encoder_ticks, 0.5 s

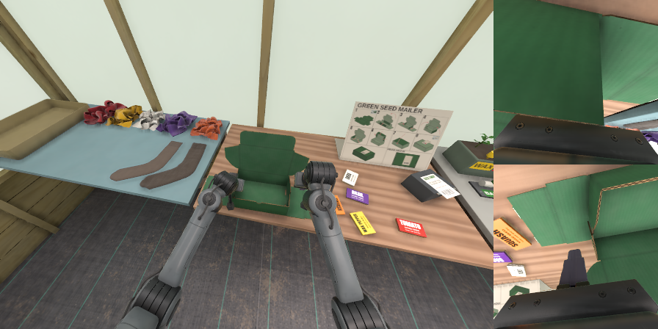R joints 35 4 -16 92 19 -101 3, 651 -196 110, 43 -5 -90, 12 99 0, 0. L joints 35 -1 -20 74 -13 -72 26, 708 81 24, 58 -9 -81, 14 99 0, 7. Torso joints 319. Base. Camera 240 5 672, 68 4 -74, 6 -100 0
2441,2092,1862,3090,2265,904,2082,0,2446,2041,1820,2886,1902,1234,2339,7,319,0,0,2048

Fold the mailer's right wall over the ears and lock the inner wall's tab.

2295,2103,2041,3244,2145,900,2030,0,2437,2046,1813,2887,1906,1247,2341,0,319,0,0,2048
